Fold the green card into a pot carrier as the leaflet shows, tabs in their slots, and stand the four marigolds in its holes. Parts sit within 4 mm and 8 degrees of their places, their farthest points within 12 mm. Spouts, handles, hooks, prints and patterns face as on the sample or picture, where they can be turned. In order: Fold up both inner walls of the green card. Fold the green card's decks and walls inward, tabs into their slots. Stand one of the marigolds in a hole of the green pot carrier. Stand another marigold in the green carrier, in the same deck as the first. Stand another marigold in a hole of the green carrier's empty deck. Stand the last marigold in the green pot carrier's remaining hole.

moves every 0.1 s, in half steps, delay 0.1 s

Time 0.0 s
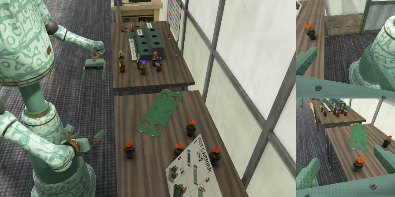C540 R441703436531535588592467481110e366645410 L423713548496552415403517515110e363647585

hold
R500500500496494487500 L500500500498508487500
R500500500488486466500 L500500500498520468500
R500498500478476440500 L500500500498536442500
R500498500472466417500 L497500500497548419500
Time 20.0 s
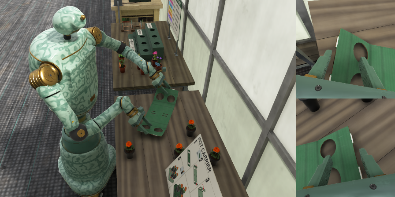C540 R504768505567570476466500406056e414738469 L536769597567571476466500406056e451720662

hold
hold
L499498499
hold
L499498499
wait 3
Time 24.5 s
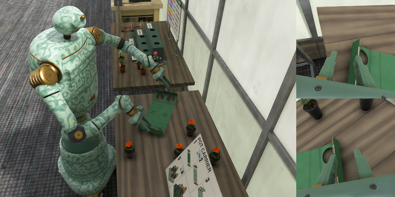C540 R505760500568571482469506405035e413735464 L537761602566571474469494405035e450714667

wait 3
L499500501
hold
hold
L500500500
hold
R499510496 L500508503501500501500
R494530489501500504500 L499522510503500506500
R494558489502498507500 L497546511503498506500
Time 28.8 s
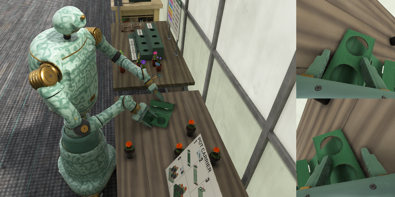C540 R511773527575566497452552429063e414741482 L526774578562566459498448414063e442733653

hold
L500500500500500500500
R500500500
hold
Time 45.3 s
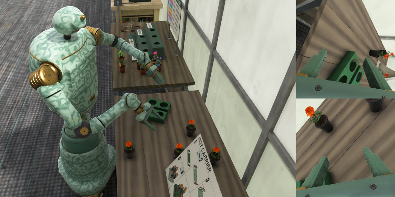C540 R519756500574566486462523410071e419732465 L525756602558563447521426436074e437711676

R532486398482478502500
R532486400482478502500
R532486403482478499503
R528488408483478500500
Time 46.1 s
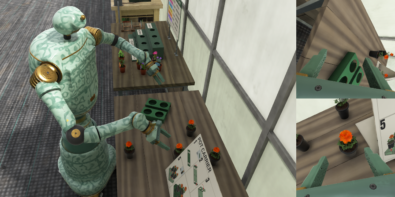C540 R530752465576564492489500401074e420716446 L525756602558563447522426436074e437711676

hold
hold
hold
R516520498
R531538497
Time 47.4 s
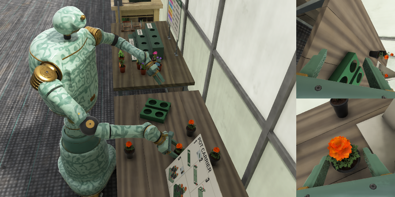C540 R546769463576565492490500401068e434715461 L525756602558563448522427436074e437711676

hold
R499500499499500499497
R499500499
hold
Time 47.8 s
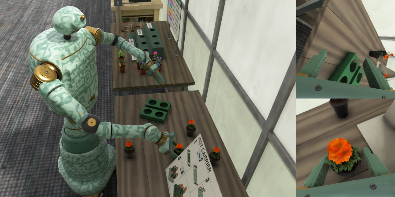C540 R546769463576564492490500401065e434715461 L525756602557563447522426436074e437711676

R499498501500500500497
hold
R500498500500500500497
hold
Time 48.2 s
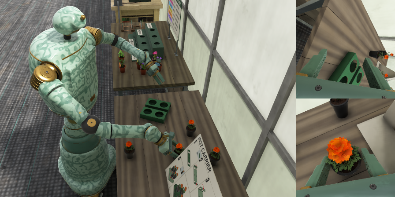C540 R546769463576564492490500401059e434715461 L525756602558563447522426436074e437711676

R500498500501500499497
hold
R497500500500502500497
hold
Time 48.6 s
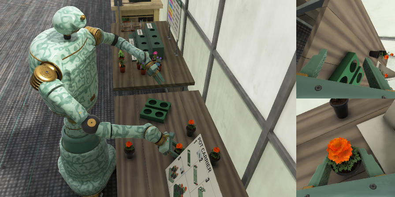C540 R546769463576564492489500401054e434715461 L525756602558563447522426436074e437711676

R500500500500500500497
hold
hold
hold
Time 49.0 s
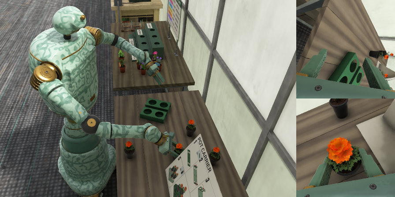C540 R546769463576564492489500401054e434715461 L525756602558563447522426436074e437711676

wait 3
R499472501500496500500
R499442507500490500500
R495420526500486500500
R485422550500482500500
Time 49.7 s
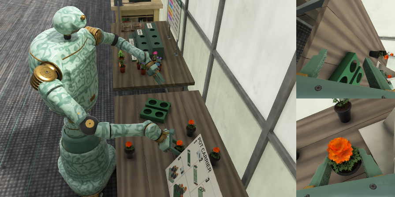C540 R545759465577564496495500400054e432713456 L525756602557563447522426436074e437711676

R477444578500480500500
R471476599501480501500
R469496609501482501500
R468500611500482500500e496526521
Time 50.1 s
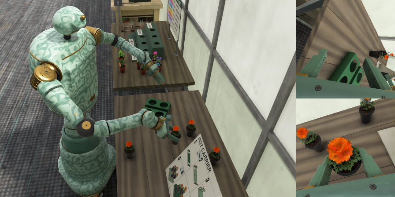C540 R540752484576564507509500400054e430713454 L525756602557563447522426436074e437711676

R466502609500482500500
R466502609500484500500
R468502608500484500500
R468502608500484500500
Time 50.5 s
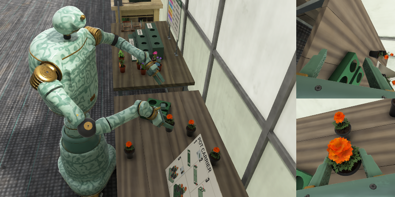C540 R533752507575564516521500402054e430718460 L525756602557563447522426436074e437711676

R468502608501484501500
R466502609501482501500
R468502605501482499500
R470502597501486499500
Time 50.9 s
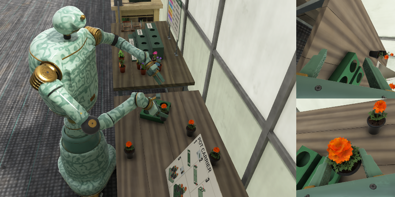C540 R526753530573564525532500405054e432721467 L525756602558563448522426436074e437711676

R476500577500490500500
R482500553500492500500
R491500527
hold
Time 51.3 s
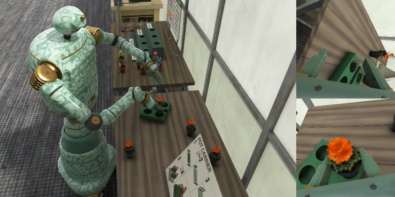C540 R522754542571564529538500407054e433723473 L525756602558563447522426436074e437711676

hold
hold
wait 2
R500498497
hold
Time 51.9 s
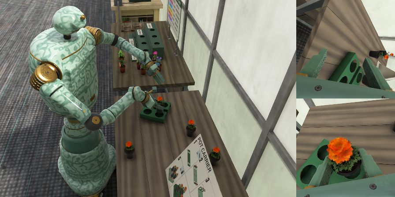C540 R522753542571564529538500407054e434723473 L525756602558563447522426436074e437711676

hold
hold
R496514499e493510504
R494530497e487516504
R496536499e490516504
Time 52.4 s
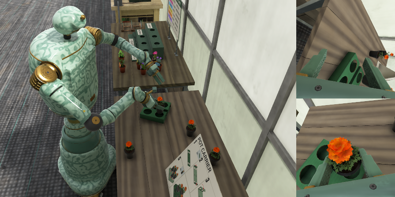C540 R522756542571564529538500407054e432724473 L525756602558563447522426436074e437711676

R497536500e493512504
R499534501e493510507
R499532501e494508509
R499532501e494508509
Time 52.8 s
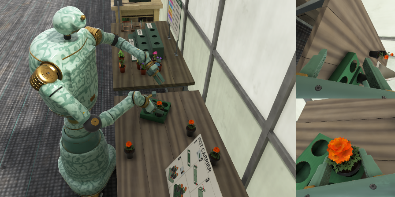C540 R522763542571564529538500407054e431726475 L525756602557563448522426436074e437711676

R499528501e496508507
R500516500e496506504
R499504499500500500520
hold
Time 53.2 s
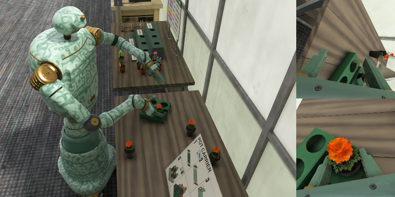C540 R522768542571564529538500407054e430728476 L525756602557563447522426436074e437711676

hold
hold
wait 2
R483480495
R466460486
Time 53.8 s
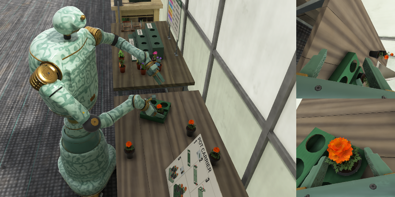C540 R521768542571564529538500407074e430728475 L525756602557563447522426436074e437711676

R453448477
R449448470
R448458458500512500500
R451472447499526501500
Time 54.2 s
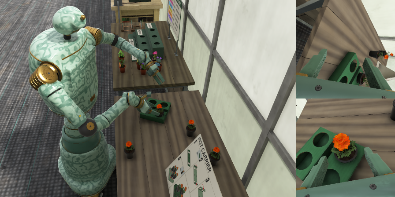C540 R512757536571564528537500407074e424728465 L525756602557563447521426436074e437711676

R452486437499534501500
R454492430500536500500e446530487
R454496427500538500500
R452496429500538500500
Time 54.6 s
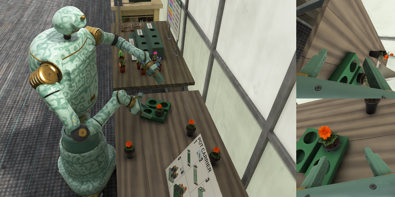C540 R502754523576564511514500401074e413734462 L525756602557563447522426436074e437711676

R451496427499538501500
R451496427497538500500
R452496426499538499500
R451496427500538500500
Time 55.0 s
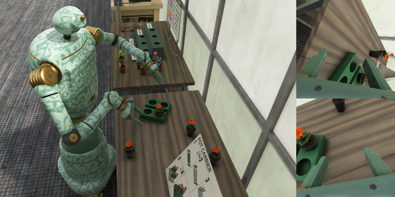C540 R492753508576564490487500401074e403738460 L525756602557563447522426436074e437711676

R449496426499538501500
R448496427499538501500
R448494427497538500500
R448494427497538500500
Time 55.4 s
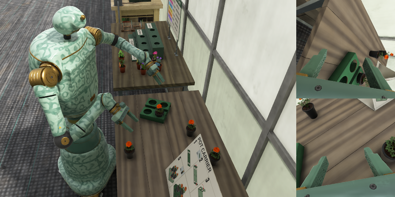C540 R480752491570564468459500409074e392742460 L525756602557563447522426436074e437711676

R448496427500538500500
R449496432500536500500
R457498444499530501500
R468498458499522501500
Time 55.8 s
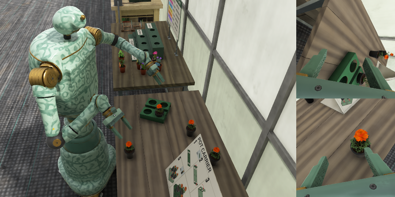C540 R471752478561564454440501420074e383744462 L525756602557563447521426436074e437711676

R481498476499514499500
hold
hold
hold
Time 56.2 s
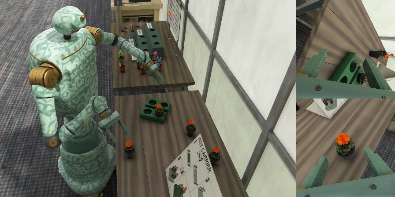C540 R467751474558564449433500425074e381744462 L525756602558563447522426436074e437711676

hold
R511520491
R524540481
R529550475
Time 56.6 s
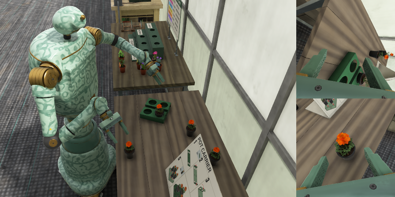C540 R470756472557564449433500426074e382743460 L525756602558563447522426436074e437711676

R529548475501500501497
R528542477
R525538477500498500497
R522532480
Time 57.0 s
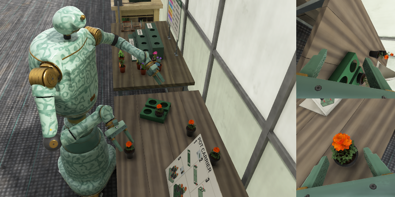C540 R476765467557564449433500425068e385740456 L525756602558563447522426436074e437711676

R518526481500500500500
R510514490
hold
hold
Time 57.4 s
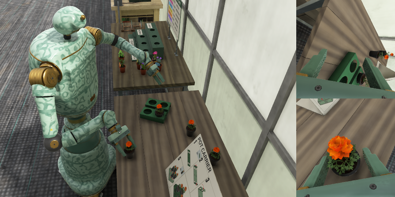C540 R479769465557564449433500425068e386739454 L525756602558563447522426436074e437711676

R500498500500500500497
hold
R500500500500500500497
hold
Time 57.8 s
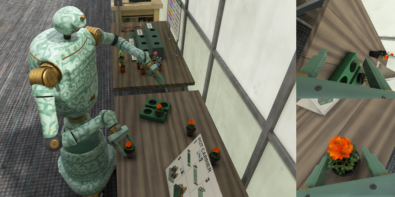C540 R479769465557564449433500425062e386739454 L525756602558563447522426436074e437711676

R499500501500500500497
hold
R500498500500500500497
hold
